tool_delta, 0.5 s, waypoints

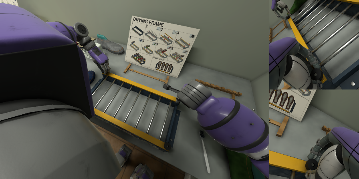R 232 450 232, 0 100 0, 66 0 75, 22, tips 15 27 124, 25 63 126, 6 64 126, -10 44 55. L -196 450 433, 0 100 1, -84 0 54, 22, tips 14 -28 125, 25 -65 126, 6 -64 126, -10 -43 56. Base. Head 40 57. Camera 541, 0 84 54, 100 0 0

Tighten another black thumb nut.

R501498500500499402506t500498500i500503500m501503500r500500500 L502501501500501403504t501502500i500498499m500498499r500501500 B500500500
